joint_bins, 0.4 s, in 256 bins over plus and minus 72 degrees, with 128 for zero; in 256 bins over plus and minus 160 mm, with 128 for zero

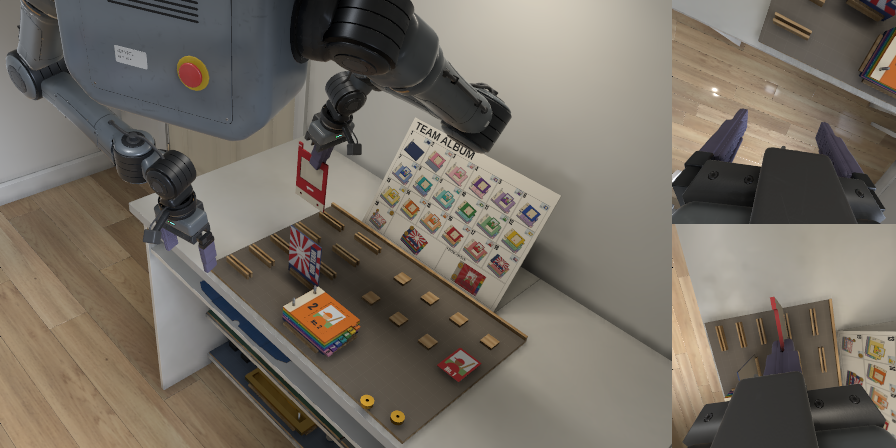R joints 46 30 -71 97 -66 -34 73, 432 -46 234, 14 28 -95, 90 -43 0, 3. L joints 24 38 -114 124 12 -82 85, 93 84 165, 17 -3 -99, -22 -98 0, 94. Torso joints 719. Base. Camera -803 -501 1053, 76 24 -60, 36 -93 8

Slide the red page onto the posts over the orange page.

128 145 136 154 125 139 151 0 128 128 128 128 128 128 128 255 127 128 128 128
